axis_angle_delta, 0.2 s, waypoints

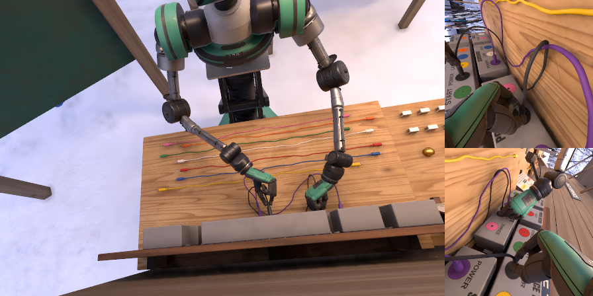R 636 44 158, 93 1 -37, 0 100 4, 0, tips 16 38 124, 18 54 126, 6 44 66, -9 41 58, -21 41 52. L 675 236 48, 80 14 -59, -6 99 16, 0, tips 16 -39 124, 16 -61 124, 7 -45 63, -10 -43 56, -22 -42 51. Base. Camera 751 26 1021, -37 -14 -92, 8 98 -18

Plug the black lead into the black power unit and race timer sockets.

right position: 0.1 0.0 -0.2; rotation: 0.00 1.00 0.03 0.2; gripper: 0.0; thumb: 0.0 1.3 -0.5; index: 0.1 -1.3 -0.5; middle: 0.0 0.1 -0.3; ring: -0.1 0.1 -0.1; little: 0.0 0.1 -0.2
left position: 0.9 0.2 0.1; rotation: 0.10 -0.80 0.60 0.6; gripper: 0.1; thumb: 0.4 -3.7 -2.1; index: 0.6 3.2 -1.7; middle: 0.0 0.0 -0.1; ring: 0.0 0.0 0.0; little: 0.0 0.0 0.0
base: 0.0 0.0 0.0
